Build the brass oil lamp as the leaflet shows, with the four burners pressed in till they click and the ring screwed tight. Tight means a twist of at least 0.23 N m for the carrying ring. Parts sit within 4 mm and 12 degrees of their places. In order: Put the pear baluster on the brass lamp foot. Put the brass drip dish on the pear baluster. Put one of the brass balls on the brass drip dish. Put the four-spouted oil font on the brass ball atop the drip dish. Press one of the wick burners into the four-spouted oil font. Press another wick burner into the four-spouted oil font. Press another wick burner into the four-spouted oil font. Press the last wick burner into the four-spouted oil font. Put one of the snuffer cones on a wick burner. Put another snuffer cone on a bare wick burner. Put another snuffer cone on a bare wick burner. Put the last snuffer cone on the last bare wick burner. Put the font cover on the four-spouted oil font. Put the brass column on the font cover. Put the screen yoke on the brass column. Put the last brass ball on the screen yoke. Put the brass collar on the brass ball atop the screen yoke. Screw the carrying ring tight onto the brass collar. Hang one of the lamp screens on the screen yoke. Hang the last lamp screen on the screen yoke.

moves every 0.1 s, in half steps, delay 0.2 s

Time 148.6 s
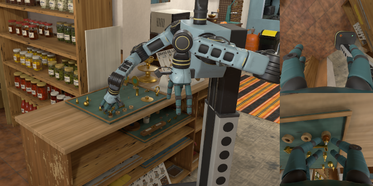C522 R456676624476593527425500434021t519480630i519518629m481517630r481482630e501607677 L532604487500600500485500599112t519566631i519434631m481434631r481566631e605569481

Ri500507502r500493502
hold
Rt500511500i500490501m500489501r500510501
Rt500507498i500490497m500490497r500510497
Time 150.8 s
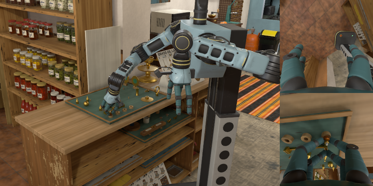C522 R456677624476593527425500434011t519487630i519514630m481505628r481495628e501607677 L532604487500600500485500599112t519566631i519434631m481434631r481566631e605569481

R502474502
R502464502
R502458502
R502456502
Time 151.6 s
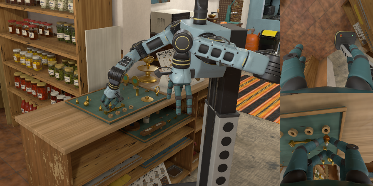C522 R456668624476593527425499434011t519487630i519514630m481505628r481495628e499604679 L532604487500600500485500599112t519566631i519434631m481434631r481566631e605569482

hold
hold
hold
R505480514
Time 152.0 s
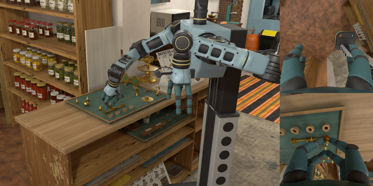C522 R456665624476593527425500434011t519487630i519514630m481505628r481495628e499603679 L532604487500600500485500599112t519566631i519434631m481434631r481566631e605569482

R512460531
R523442565500504500500
R531436594500508500500
R537436618500512500500
R540440629500516500500t500526486i500459470
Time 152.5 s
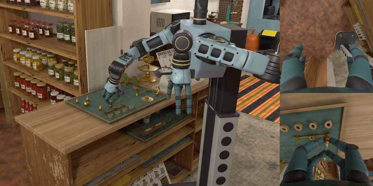C522 R458659629476593527425499434011t519487630i519514630m481505628r481495628e501600688 L532604487500600500485500599112t519566631i519434631m481434631r481566631e605569482

R540442633500520498500e558448606
R538446634502522498500e563442600
R538446636502526498500
R538446636502530500500
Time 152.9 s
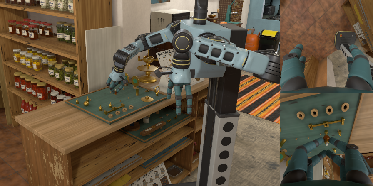C522 R464649649478593528419498441011t519487630i519514630m481505628r481495628e510592705 L532604487500600500485500599112t519566631i519434631m481434631r481566631e605569482

R540446635500534500500
R542450637500534500500
R546454637502534498500
R550458637502532498500
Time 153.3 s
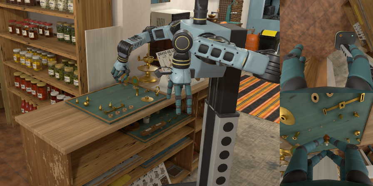C522 R469642668481593531412498452011t519487630i519514630m481505628r481495628e520585716 L532604487500600500485500599112t519566631i519434631m481434631r481566631e605569481

R554462634502530500500
R556466634500528500500
R560470634500526500500
R562474634500524500500e619426505
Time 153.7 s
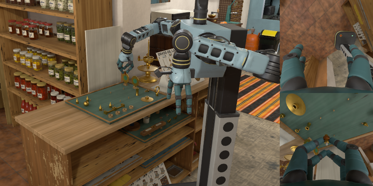C522 R478635692488593534405498470011t519487630i519514630m481505628r481495628e542569726 L532604487500600500485500599112t519566631i519434631m481434631r481566631e605569481

R564478634500522500500e616434496
R566480634500522500500e607444486
R566482634500520500500e599448481
R566484634502520500500e587456478
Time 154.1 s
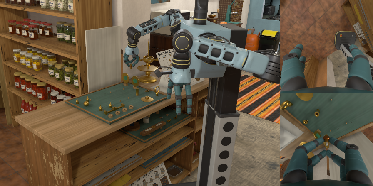C522 R488631713492594535402498483011t519487630i519514630m481505628r481495628e560557726 L532604487500600500485500599112t519566631i519434631m481434631r481566631e605569481

R566488632502518500500e578464476
R568490631502518500500
R568494631502516500500
R570496631500516500500
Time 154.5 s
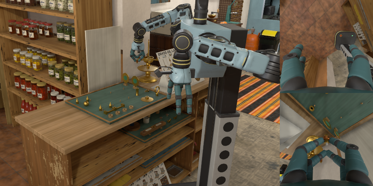C522 R498629735496594535400498493011t519487630i519514630m481505628r481495628e573551722 L532604487500600500485500599112t519566631i519434631m481434631r481566631e605569481

R570500631500516500500
R568504629502518500500t499525487i501459469
R563510622502518500500
R556516608502518500500
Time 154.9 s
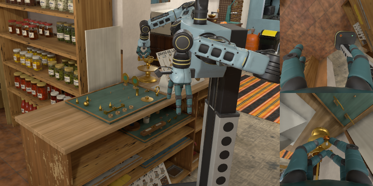C522 R509628756499594535400498502011t519487630i519514630m481505628r481495628e579548720 L532603487500600500485500599112t519566631i519434631m481434631r481566631e605569481

R542522581502516502500e498516506
R528526552502514500500
R514520527
hold
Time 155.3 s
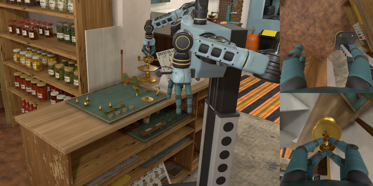C522 R518631773502594535401497512011t518487630i519514630m481505628r481495628e579550720 L532603487500600500485500599112t519566631i519434631m481434631r481566631e605569481

hold
hold
hold
hold
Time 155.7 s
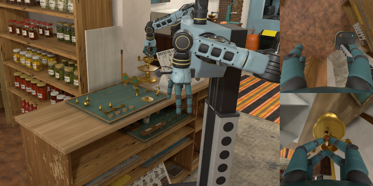C522 R520633775503593536401498515011t518487630i519514630m481505628r481495628e579551721 L532603487500600500485500599112t519566631i519434631m481434631r481566631e605569481

hold
R500498496
hold
R500498496
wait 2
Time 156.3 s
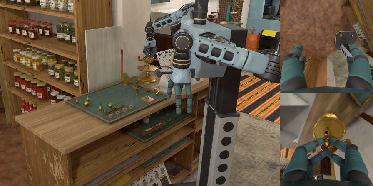C522 R519633774503593536401498515011t518487630i519514630m481505628r481495628e579551721 L532603487500600500485500599112t519566631i519434631m481434631r481566631e605569481

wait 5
R500504498498500502500
R498508498
R498510498
R498512500
R500512500t501525487i499459468
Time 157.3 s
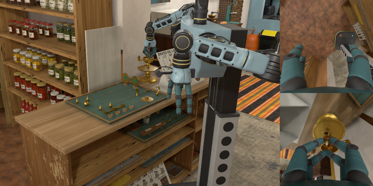C522 R519634774503594535401497515011t518487630i519514630m481505628r481495628e579551721 L532603487500600500485500599112t519566631i519434631m481434631r481566631e605569481

R500514498
R502516498
R500516498
R500516500
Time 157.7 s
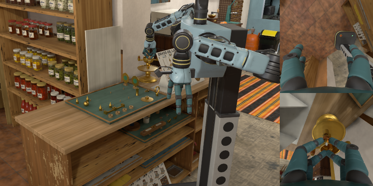C522 R519636774503594535401497515011t519487630i519513630m481505628r481495628e578552721 L532603487500600500485500599112t519566631i519434631m481434631r481566631e605569481

R500514500
R502512498
R502510498
hold
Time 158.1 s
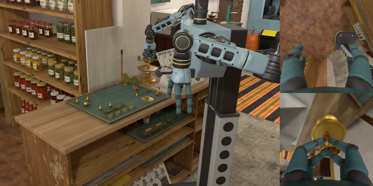C522 R519639774502594535401497515011t519487630i519513630m481505628r481495628e577552722 L532603487500600500485500599112t519566631i519434631m481434631r481566631e605569481

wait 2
R500500498
R500496498
R500492500
R502490498
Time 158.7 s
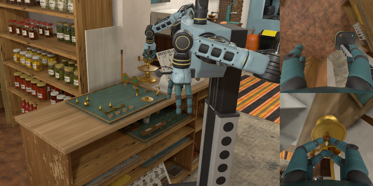C522 R519639774502594535401497515011t519487630i519513630m481505628r481495628e577552722 L532604487500600500485500599112t519566631i519434631m481434631r481566631e605569481

R502490498
hold
hold
hold
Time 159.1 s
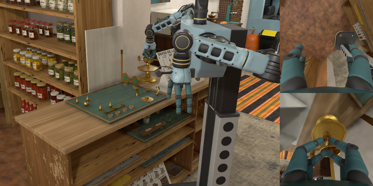C522 R519638774502594535401497515011t519487630i519513630m481505628r481495628e577552722 L532603488500600500485500599112t519566631i519434631m481434631r481566631e605569481

R502498496t500520491i499467479m500475483r500525483
R502500496t500507497i500487494m500491495r500509495
Rt500499500i500501500m500501500r500499500
Rt500497500i500503500m500503500r500497500
R500498498t500495500i500504500m500504500r500495500
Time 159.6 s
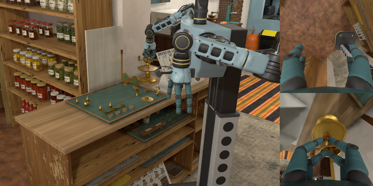C522 R519638774502594535401497515013t519485630i519515630m481506628r481494628e577552722 L532603488500600500485500599112t519566631i519434631m481434631r481566631e605569481

R500492498t500484500i500515500m500519502r500481502
R500476494t500487500m500520502r500481502
R499458488i500509501m500516502r500484502
R497440480498500500500t500498500i500503500m500509501r500491501
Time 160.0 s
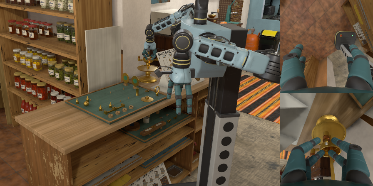C522 R519637774502594535401497515038t519472631i519527631m481520630r481480630e578552721 L532603487500600500485500599112t519566631i519434631m481434631r481566631e605569481

R492434469496498500500
R478444445494492500500
R464466418494486500500e512494493
R450492395494480500500m500501500r500499500
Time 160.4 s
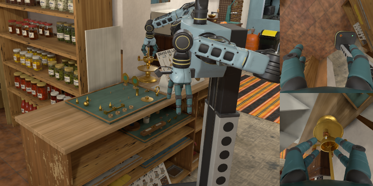C522 R518628769502594534401497513043t519470631i519529631m481529631r481471631e581549719 L532603487500600500485500599112t519566631i519434631m481434631r481566631e605569481

R441516382494476500500
R435534378494470498500
R433546377494466498500
R435552378496462498500
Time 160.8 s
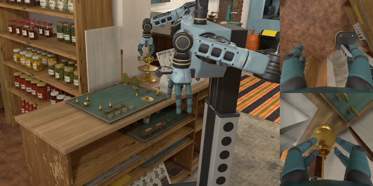C522 R509628752498595531400497501043t519470631i519529631m481529631r481471631e580549720 L532603487500600500485500599112t519566631i519434631m481434631r481566631e605569481

R435554378496462498500
R437554378498462500500
R437550376498464500500e428540523
R437548374500468500500e417550522
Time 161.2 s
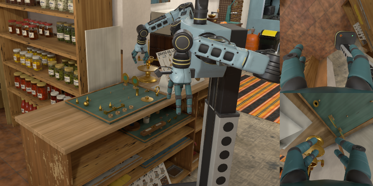C522 R498637733493595529402499481043t519470631i519529631m481529631r481471631e571552723 L532603487500600500485500599112t519566631i519434631m481434631r481566631e605569481

R437544372500472500500e413558520
R437542372500476500500
R437540372500478502500
R439540372502480502500
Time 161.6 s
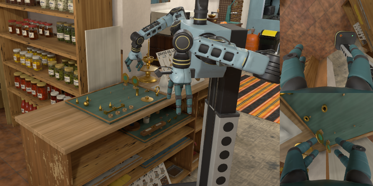C522 R487644713489595528406499465043t519470631i519529631m481529631r481471631e557560727 L532603487500600500485500599112t519566631i519434631m481434631r481566631e605569481

R439538372502480502500
R439538372502482502500
R439540372502484502500
R439542372502486502500
